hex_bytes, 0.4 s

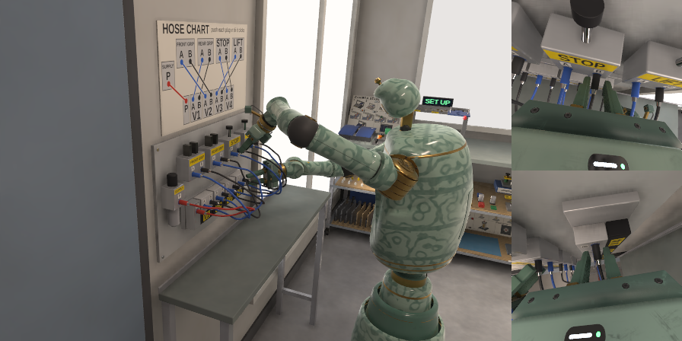R -8 572 1557, -89 12 -45, 6 99 15, 24. L -31 429 1506, -58 77 27, 42 0 91, 24. Base. Camera 773, 1 32 95, 100 -3 0

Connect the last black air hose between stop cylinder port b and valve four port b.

800803801800800800C7C8007F4804800800800C7F800800800
